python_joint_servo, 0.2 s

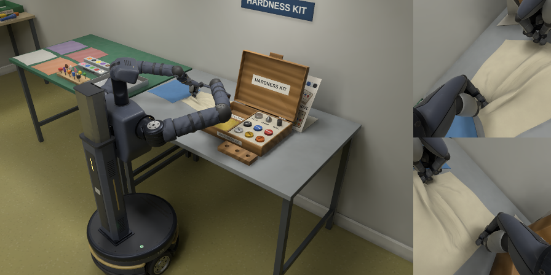R joints 102 33 -97 86 77 -60 39, 652 -109 14, 0 0 -100, 95 32 0, 0, tips 9 51 121, 19 39 121, 6 46 65, -10 43 56, -22 42 51. L joints 106 32 -103 90 74 -61 54, 640 101 13, 1 0 -100, -98 19 -1, 0, tips 9 -51 120, 19 -38 120, 7 -44 65, -10 -41 57, -21 -40 52. Torso joints 448. Base. Camera -859 -1468 1123, 60 59 -55, 69 -72 -1
right.servo_j([1.776, 0.582, -1.693, 1.498, 1.352, -1.044, 0.684])
right.gripper.move(0.000)
right.move_thumb(0.009, 0.051, 0.121)
right.move_index(0.019, 0.039, 0.121)
right.move_middle(0.006, 0.046, 0.065)
right.move_ring(-0.010, 0.043, 0.056)
right.move_little(-0.022, 0.042, 0.051)
left.servo_j([1.852, 0.556, -1.794, 1.573, 1.295, -1.065, 0.940])
left.gripper.move(0.000)
left.move_thumb(0.009, -0.051, 0.120)
left.move_index(0.019, -0.038, 0.120)
left.move_middle(0.007, -0.044, 0.065)
left.move_ring(-0.010, -0.041, 0.057)
left.move_little(-0.021, -0.040, 0.052)
torso.move(0.448)
base.move(0.000, 0.000, 0.000)

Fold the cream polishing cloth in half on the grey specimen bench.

right.servo_j([1.789, 0.575, -1.683, 1.494, 1.364, -1.061, 0.680])
right.move_thumb(0.015, 0.034, 0.124)
right.move_index(0.016, 0.064, 0.126)
right.move_middle(0.006, 0.043, 0.073)
right.move_ring(-0.010, 0.041, 0.061)
right.move_little(-0.021, 0.039, 0.056)
left.servo_j([1.853, 0.556, -1.793, 1.572, 1.297, -1.066, 0.939])
left.move_thumb(0.014, -0.029, 0.124)
left.move_index(0.016, -0.063, 0.125)
left.move_middle(0.007, -0.043, 0.068)
left.move_ring(-0.010, -0.040, 0.061)
left.move_little(-0.021, -0.039, 0.055)
